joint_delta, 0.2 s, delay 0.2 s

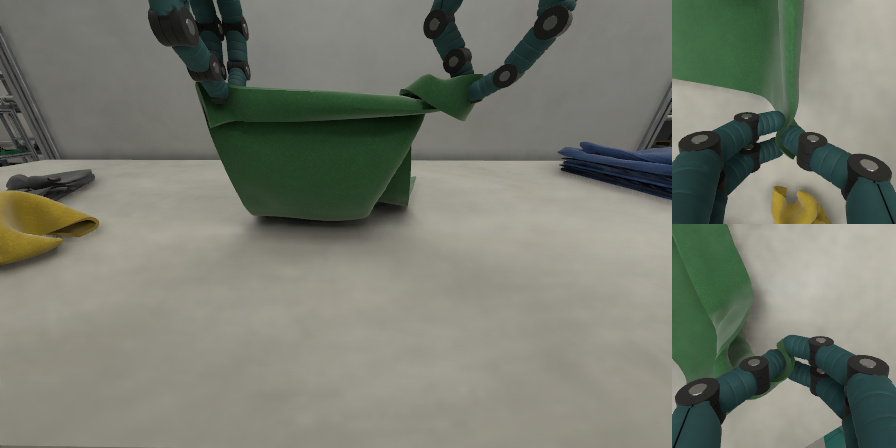R joints 130 69 -80 127 97 -85 -142, 434 -121 969, 24 -1 -97, -63 -76 -16, 0, tips 0 -7 142, 12 7 144, -12 8 145. L joints 125 65 -75 126 -84 88 -91, 432 104 966, 24 -1 -97, -97 1 -24, 0, tips 0 6 142, 12 -7 145, -12 -6 144. Torso joints 387. Base. Head 0 25. Camera 188 0 944, 91 0 -42, 0 -100 0

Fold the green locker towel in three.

R504498487503510507495500t500523486i500481490m500480490 L493501500504509497502500t500477485i500519490m500519490 B500500500 E500500
